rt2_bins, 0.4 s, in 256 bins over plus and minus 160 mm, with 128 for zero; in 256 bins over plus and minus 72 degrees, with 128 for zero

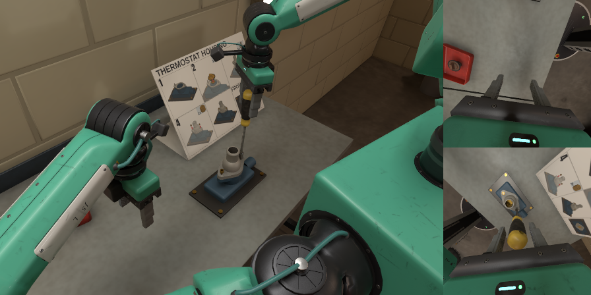R 488 -21 271, 1 1 -100, 97 -26 1, 52. L 376 338 221, 1 0 -100, -97 -25 -1, 60. Base. Camera -11 444 738, 58 -46 -67, -57 -82 6

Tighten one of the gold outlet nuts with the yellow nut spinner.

0 128 128 127 127 128 210 134 128 128 128 128 128 128 115 128 128 128
